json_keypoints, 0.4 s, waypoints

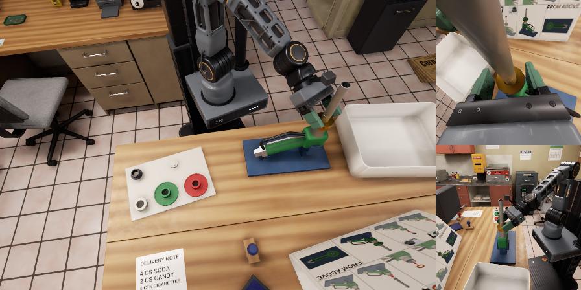R 495 149 211, 86 19 -47, 21 -98 1, 60. Base. Camera 730 -246 741, -46 15 -87, 39 92 -5
{"arm": {"points": [391.4, 127.1, 267.4, 486.3, 188.5, 210.7, 503.5, 110.5, 211.1]}, "base": [0.0, 0.0, 0.000]}

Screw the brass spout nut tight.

{"arm": {"points": [435.4, 63.1, 269.3, 462.0, 172.9, 212.3, 528.2, 128.1, 213.0]}}
